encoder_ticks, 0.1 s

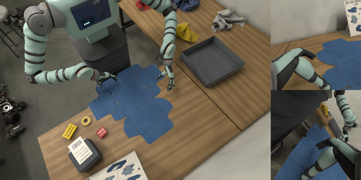R joints 10 44 -44 132 65 -75 -5, 269 -96 888, 16 -2 -99, 12 99 0, 81, tips 13 -11 103, 18 89 104, 3 89 105. L joints 23 51 -40 106 48 -46 82, 478 176 907, 7 -57 -82, -99 -12 0, 81, tips 13 10 103, 18 -88 105, 4 -90 105. Torso joints 339. Base. Camera 791 -159 1710, -41 19 -89, 53 84 -6
2166,2544,1553,3546,2785,1190,1990,81,13,-11,103,18,89,104,3,89,105,2306,2625,1598,3250,2596,1525,2982,81,13,10,103,18,-88,105,4,-90,105,339,0,0,2048

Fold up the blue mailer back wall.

2165,2487,1528,3529,2732,1187,1971,81,13,-11,103,18,89,105,3,89,105,2297,2609,1609,3187,2610,1662,2936,81,12,11,103,18,-88,105,4,-89,105,339,0,0,2048
